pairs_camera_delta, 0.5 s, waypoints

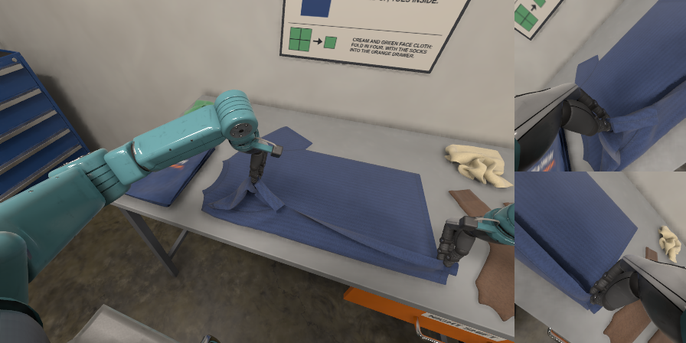R 435 199 508, -13 91 40, 31 -34 89, 0, tips 13 37 125, 22 49 125, 4 50 125. L -4 13 582, -8 83 55, -33 50 -80, 0, tips 15 -39 125, 22 -52 126, 3 -47 124. Base. Head 20 46. Camera 1392, 0 -70 -72

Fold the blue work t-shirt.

R: position x=+5 y=-7 z=+15 rotation rx=-2.9 ry=-0.8 rz=+0.8 thumb thumb_x=+8 thumb_y=+41 thumb_z=-22 index index_x=-5 index_y=-26 index_z=-15 middle middle_x=+1 middle_y=-12 middle_z=-7 | L: position x=+16 y=-12 z=+50 rotation rx=-0.7 ry=-0.4 rz=-0.3 thumb thumb_x=+6 thumb_y=-43 thumb_z=-24 index index_x=-4 index_y=+28 index_z=-15 middle middle_x=+3 middle_y=+11 middle_z=-7 | head pan=+0.1 tilt=+0.0
